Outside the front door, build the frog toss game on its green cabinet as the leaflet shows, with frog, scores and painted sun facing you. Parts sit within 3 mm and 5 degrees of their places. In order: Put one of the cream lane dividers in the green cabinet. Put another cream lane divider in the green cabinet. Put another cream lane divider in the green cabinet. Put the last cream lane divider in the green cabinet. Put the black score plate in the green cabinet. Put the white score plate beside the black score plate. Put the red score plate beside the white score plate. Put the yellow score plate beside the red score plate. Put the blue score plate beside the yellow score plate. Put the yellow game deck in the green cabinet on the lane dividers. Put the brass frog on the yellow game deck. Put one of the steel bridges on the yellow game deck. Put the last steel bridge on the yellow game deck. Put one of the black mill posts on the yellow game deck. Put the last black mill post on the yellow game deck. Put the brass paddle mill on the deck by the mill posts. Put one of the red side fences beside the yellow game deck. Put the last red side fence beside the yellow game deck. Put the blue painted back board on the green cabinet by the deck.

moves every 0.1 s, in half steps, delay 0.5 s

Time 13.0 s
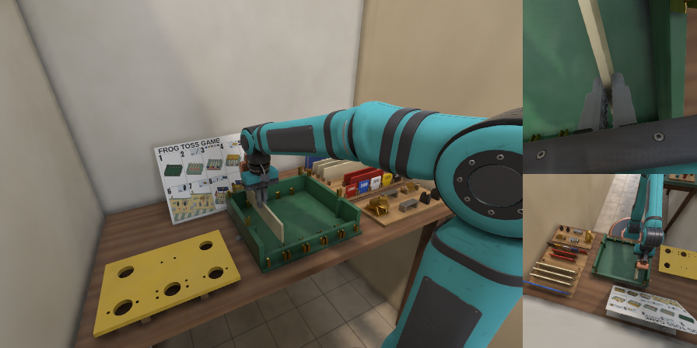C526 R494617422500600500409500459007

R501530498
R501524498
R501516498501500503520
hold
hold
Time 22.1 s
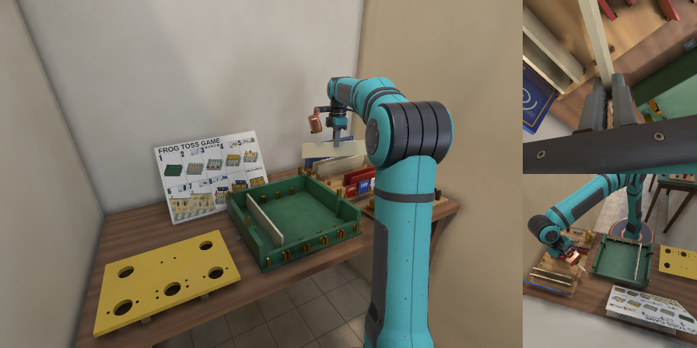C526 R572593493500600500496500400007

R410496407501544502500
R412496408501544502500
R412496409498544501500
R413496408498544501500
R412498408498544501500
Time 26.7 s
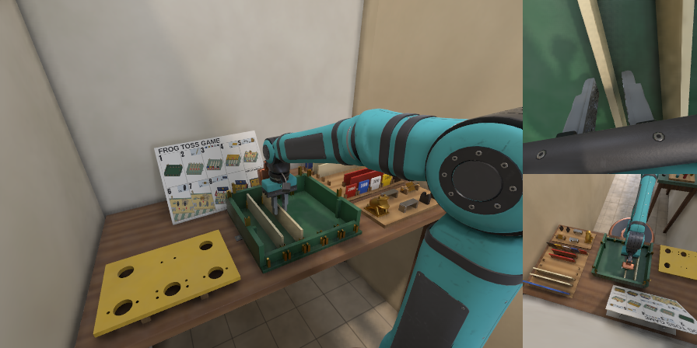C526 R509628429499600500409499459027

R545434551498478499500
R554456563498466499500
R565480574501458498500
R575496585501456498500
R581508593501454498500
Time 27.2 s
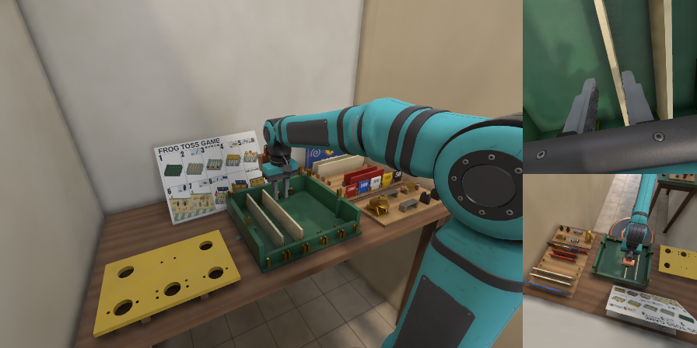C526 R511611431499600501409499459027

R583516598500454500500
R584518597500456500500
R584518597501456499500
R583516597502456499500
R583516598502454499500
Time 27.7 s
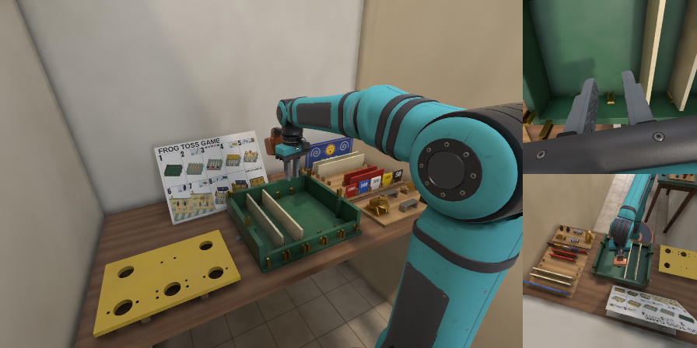C526 R523602445499600500422499437027

R585518599502456499500
R584518596502456499500
R584518597502456499500
R583516596501456497500
R583516596501456498500
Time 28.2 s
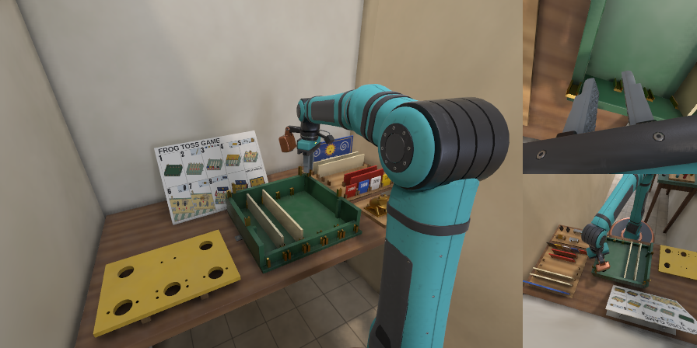C526 R542606468499600500449499414027

R581516597502456498500
R582516597502456500500
R583518596500456500500
R584516596500456498500
R582516594500456498500
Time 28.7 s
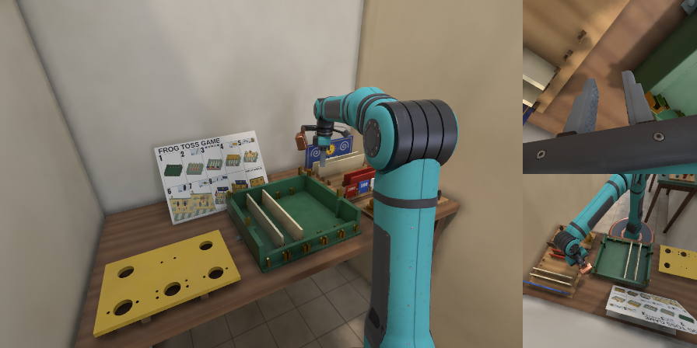C526 R561611490499600500481500402027

R573514587502460498500
R564512575502466499500
R545508551502474499500
R529504532501484498500
R514500514
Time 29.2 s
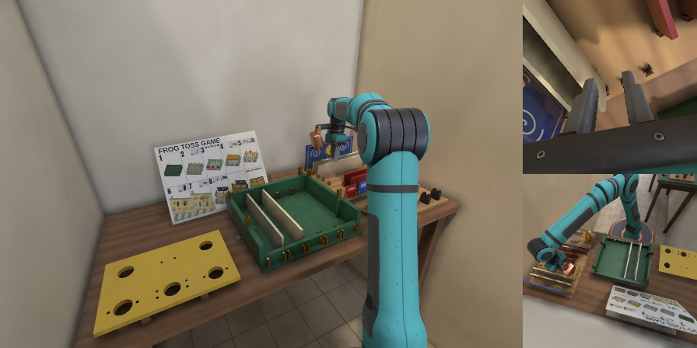C526 R580615513499600499516500401027

R505496504500498500500
hold
hold
hold
hold
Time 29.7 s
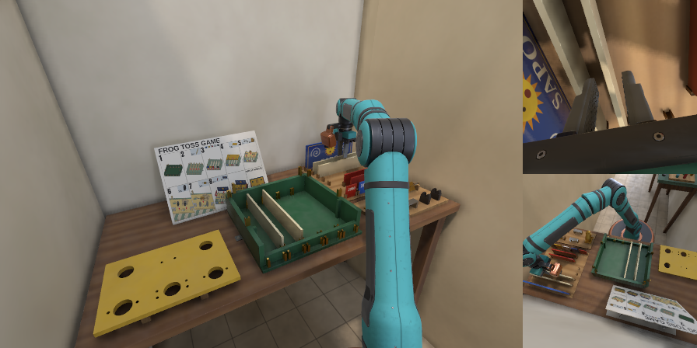C526 R593618528500600500540500408027

hold
hold
R497496497
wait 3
R499510497
R499524497
R498536499
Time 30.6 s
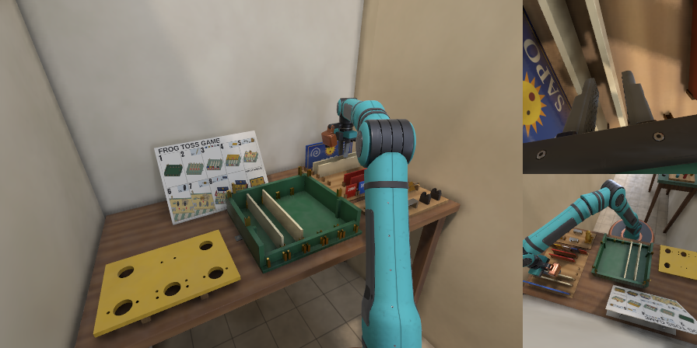C526 R594618529500600500541500409027

R498538499
R499536497
R499530497
R499516497
hold
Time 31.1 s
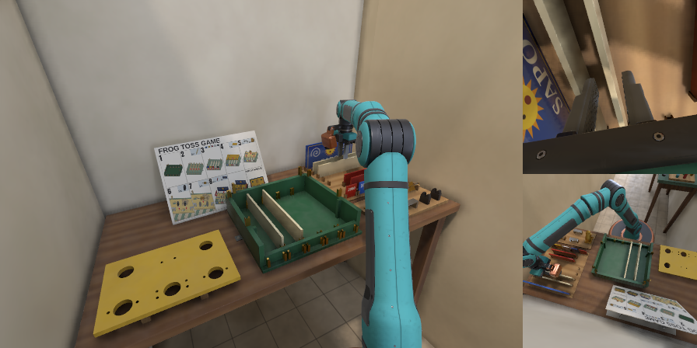C526 R594621529500600500541500409027

hold
R499498497501500498473
hold
hold
hold
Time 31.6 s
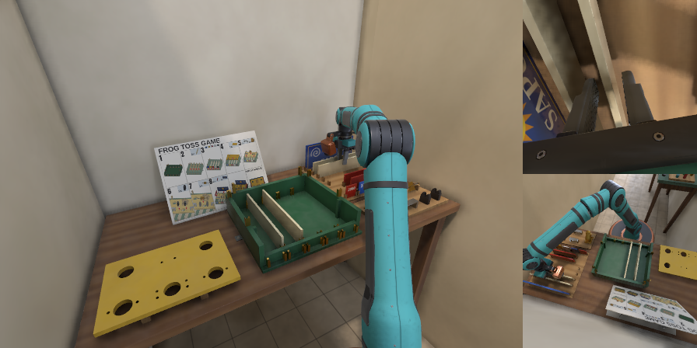C526 R594628529500600500541500409027

hold
hold
R499472497
R499448497
R497424492
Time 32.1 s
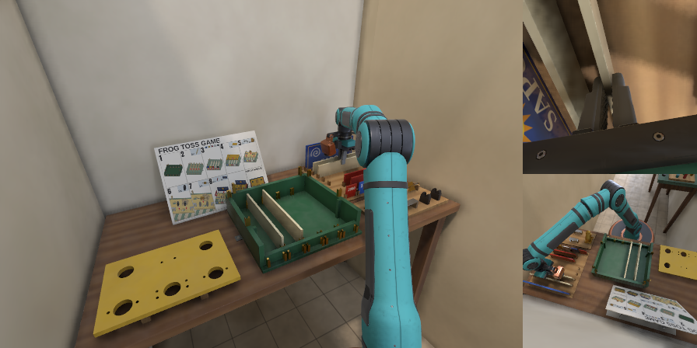C526 R594628529500600500541500409007

R491416485
R479418469500510500500
R466428454500522500500
R451444431500536500500
R440456417500542500500
R431462407500544500500
R430466405500544500500
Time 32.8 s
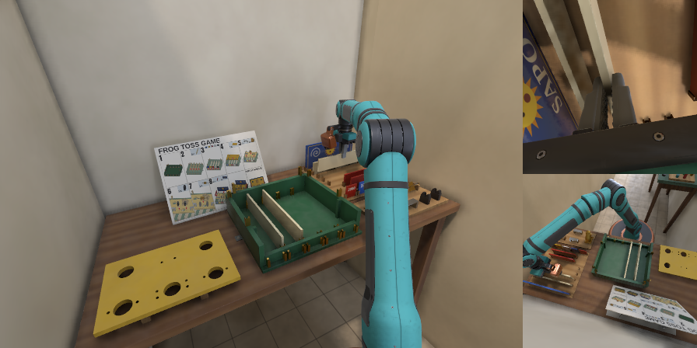C526 R593618528500600500541500409007

R431468405500544502500
R431468405500544502500
R430466402500544502500
R430466403500546500500
R430466403500546500500
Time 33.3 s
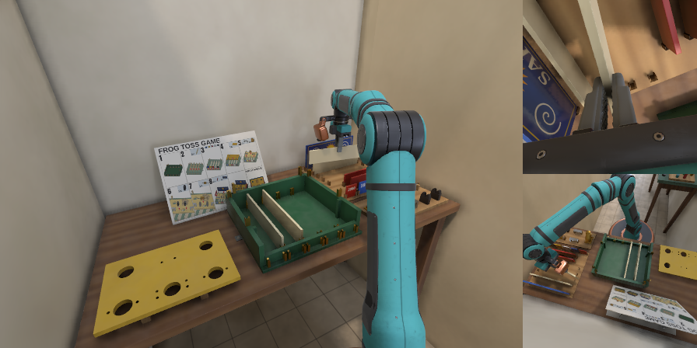C526 R582606514501600500516500401007

R429466406500544500500
R431466405500544500500
R431466403500544500500
R431468403501544502500
R430468403501544502500
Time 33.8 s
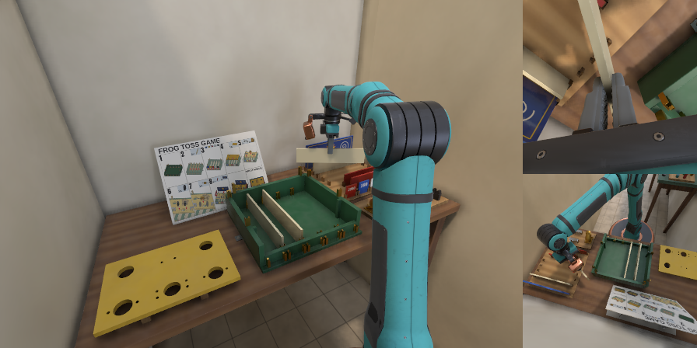C526 R567599493500600500481500402007

R431470406499546503500
R434474410498546501500
R439482416498544501500
R442492422500544500500
R449504429500544500500
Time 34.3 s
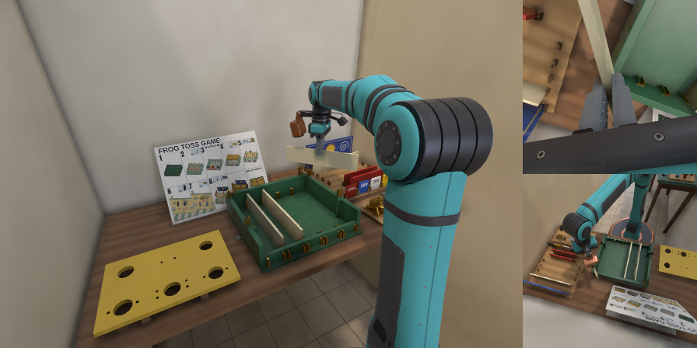C526 R551593471501600500448501414007

R453514434500544500500
R458530440500534500500
R461542445500522500500
R467560454499512502500
R473574463
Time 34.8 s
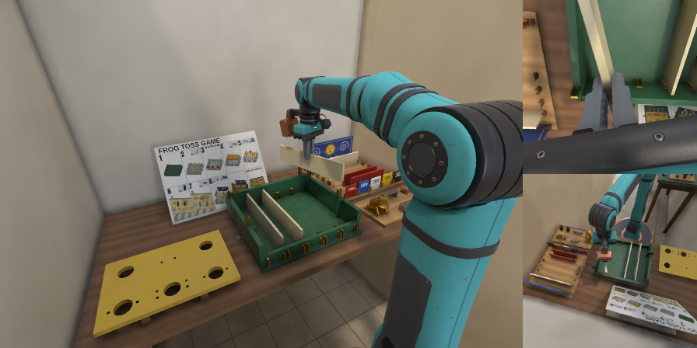C526 R537588452500600500422500438007

R484586473
R490588483
R495576491
R498558495
R499532497
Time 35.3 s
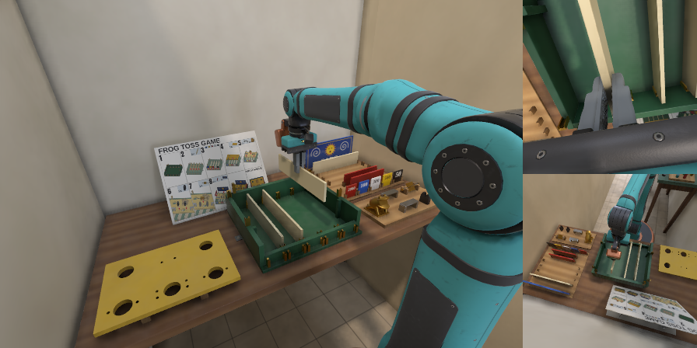C526 R527596439501600500409501458007

hold
hold
hold
hold
hold
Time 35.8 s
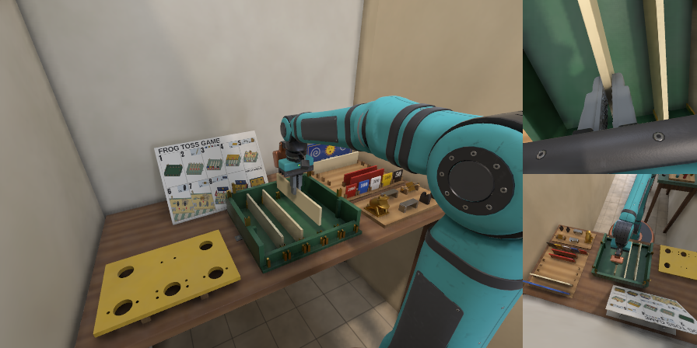C526 R524614436500600499409500459007

R503498499
hold
R503498499
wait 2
R501504498
R501512498
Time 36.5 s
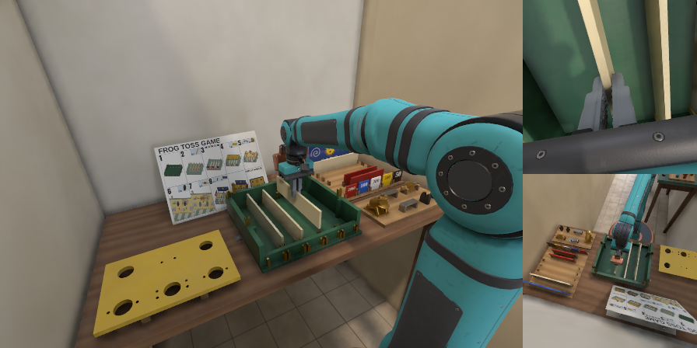C526 R524616436500600500409500459007

R500518500502498501500
R500520500
R501524498
R501530498
R501534498
R501532498
R502524496
